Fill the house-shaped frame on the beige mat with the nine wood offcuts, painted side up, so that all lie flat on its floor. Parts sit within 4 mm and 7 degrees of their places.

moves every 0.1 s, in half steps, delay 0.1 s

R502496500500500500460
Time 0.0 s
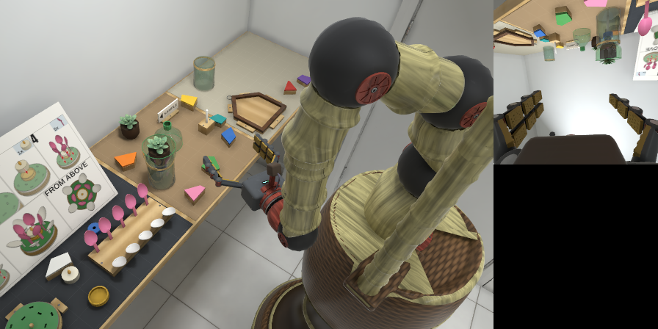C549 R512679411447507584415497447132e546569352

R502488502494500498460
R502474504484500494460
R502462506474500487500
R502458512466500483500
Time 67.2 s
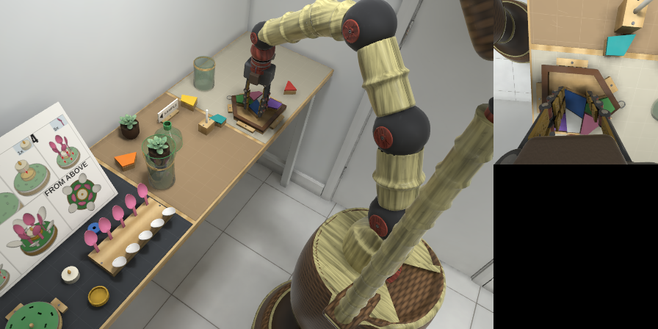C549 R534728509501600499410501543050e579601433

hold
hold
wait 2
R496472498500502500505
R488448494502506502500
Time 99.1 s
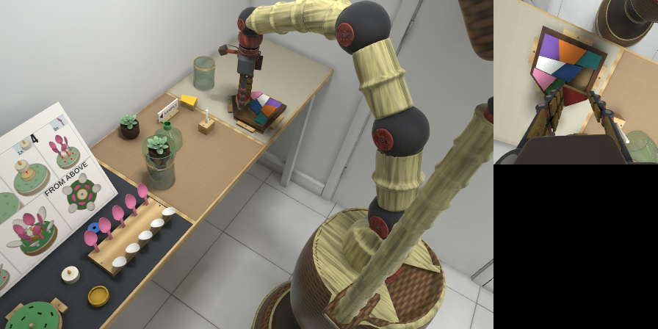C549 R523719509501600500482500402053e576602431

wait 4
R502498500
hold
hold
R502496500
hold
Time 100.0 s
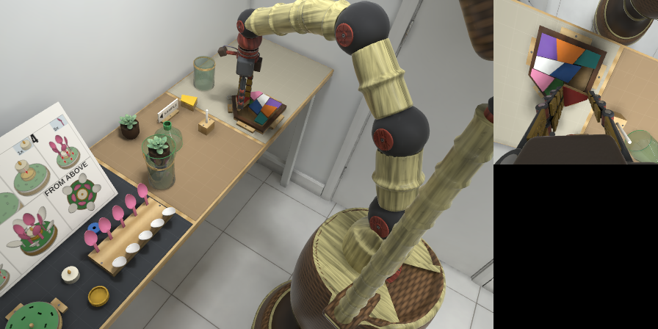C549 R523720510501600500482500402053e576602431

hold
R504500498500502502500
R504504498
R504510498
R502514500502500500500
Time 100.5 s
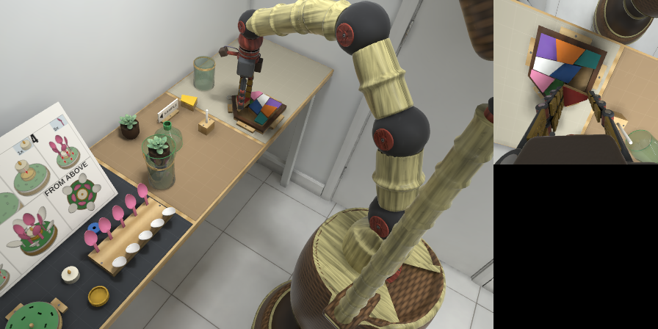C549 R523721510500600500481500402053e576602432

R506514500
R508510502
R508508500500500500500
R504510500
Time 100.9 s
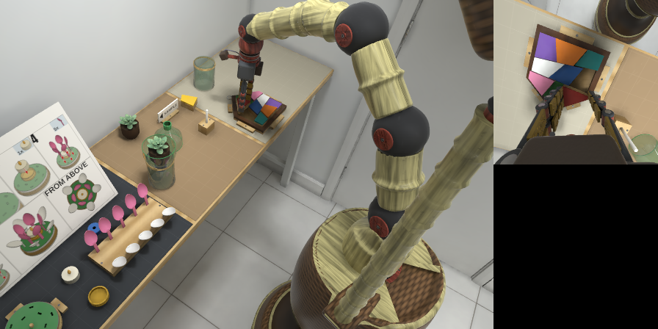C549 R524724510500600500481500402053e576603433

R500512498
R498510498
R498504498
hold
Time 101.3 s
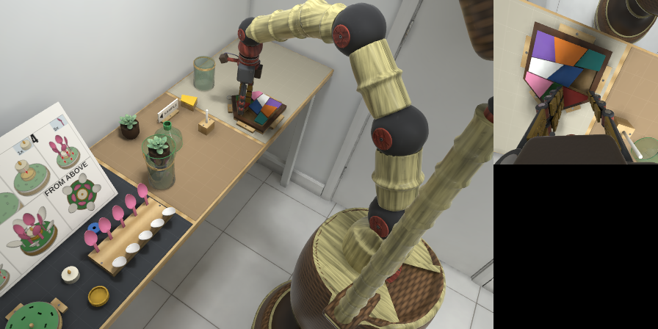C549 R524726510501600500481500402053e575604433

hold
hold
R502498498500500500510
R502496498500500500507
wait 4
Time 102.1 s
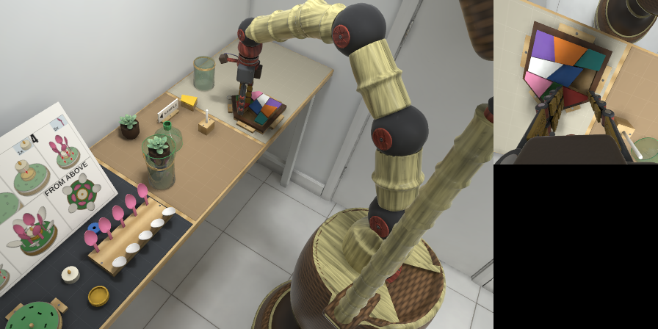C549 R524726510501600500481500402059e575604433

hold
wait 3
R494474500
R482454502504500502500
R450442507512498508500
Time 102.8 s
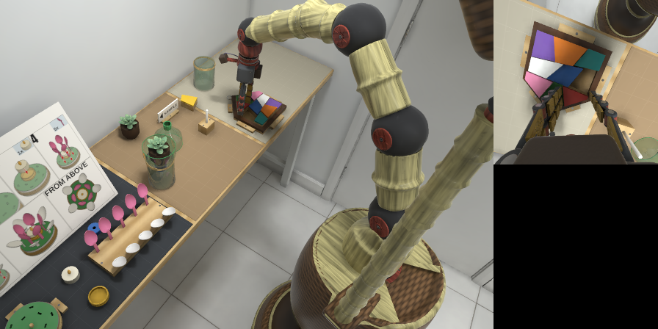C549 R523724510501600500481500402061e575603432

R422452508520498515500
R400464511522496519500
R392476511518496516500
R390484511504496504500
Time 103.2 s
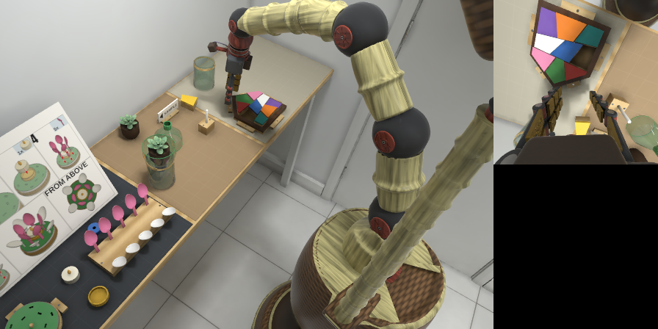C549 R506715512491599512483511402061e572602428

R394492511490498494500
R402500511480498485500
R414508508478498483500
R436516504484498488500
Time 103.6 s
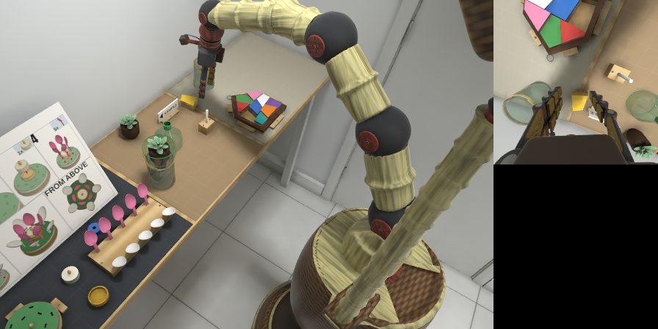C549 R485715514497600505484505401061e555618438

R456524503
R480518501498498500500
R496508500
hold
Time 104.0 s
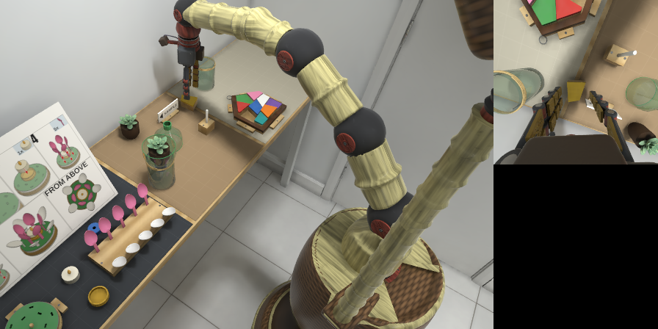C549 R476719515501600500486500401061e549626441

hold
hold
R502512500500500500497
R502524500
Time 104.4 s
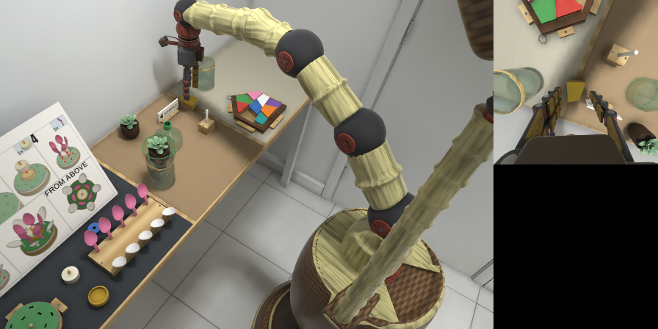C549 R477719515501600500486500401061e549626441

R502534498
R504532498500502502500
R504526498
R504516500
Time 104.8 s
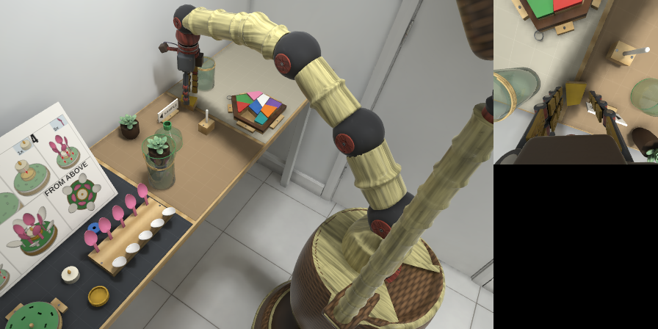C549 R477727515501600500485500401058e548628442

R502506500
hold
hold
hold
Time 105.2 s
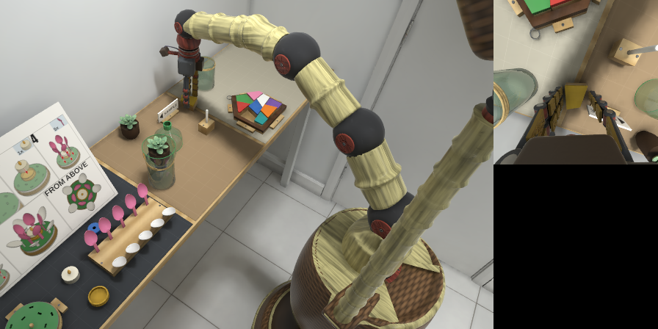C549 R477728515501600500485500401058e548629442

hold
R504496500500500500481
hold
hold
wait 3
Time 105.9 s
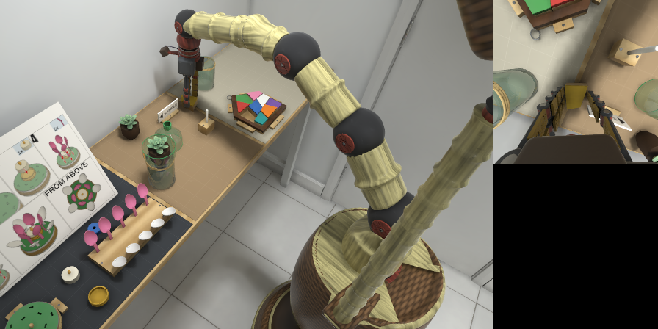C549 R477728515501600500485500401044e548629442

hold
hold
R502496498500500500491
hold
hold
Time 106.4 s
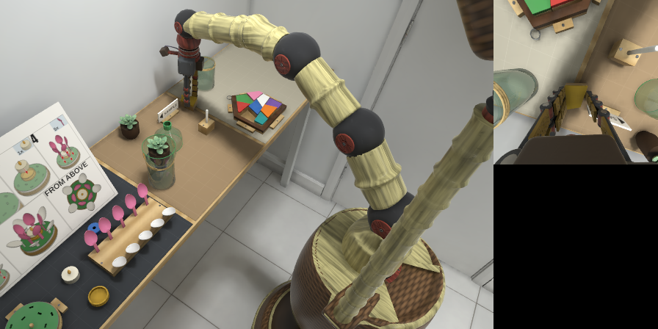C549 R477728515501600500485500401044e548629442

hold
hold
hold
hold
R510476498502488502500
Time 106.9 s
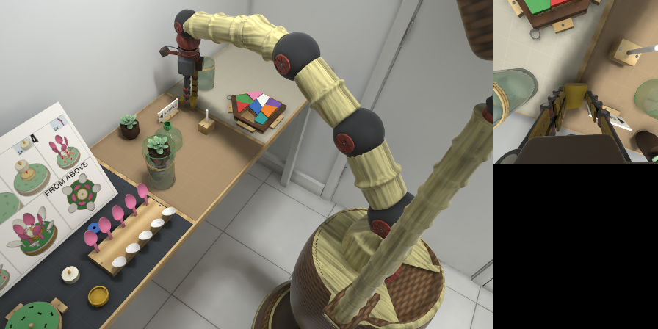C549 R477728515501600500485500401043e548629442

R518454496504474502500
R530444495508456506500
R542456491514446508500
R546470491520442511500
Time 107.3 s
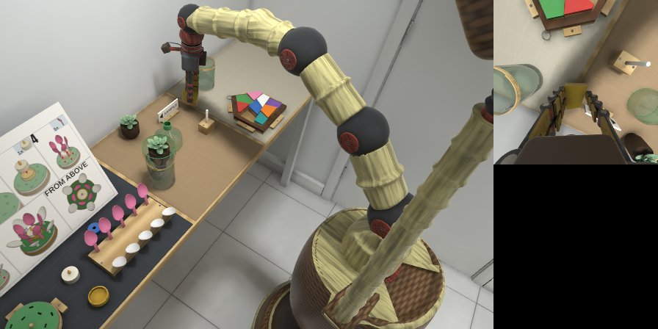C549 R480721514498600504507504400043e555618437

R544476493522444511500
R538482493524444509500
R536484493528446507500
R538486493530444505500
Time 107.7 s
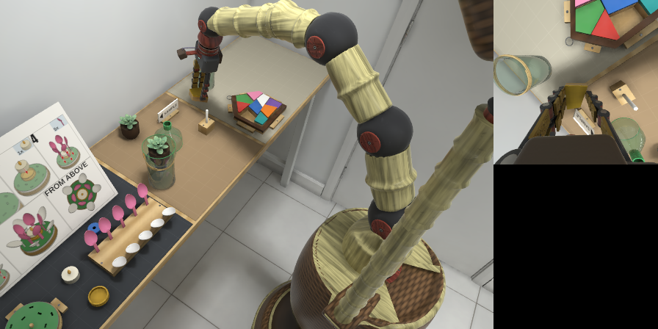C549 R488717513486598516544521413043e565606429

R542484493530440501500
R546486491526434493500
R548488491524430487500
R550490489523426479500
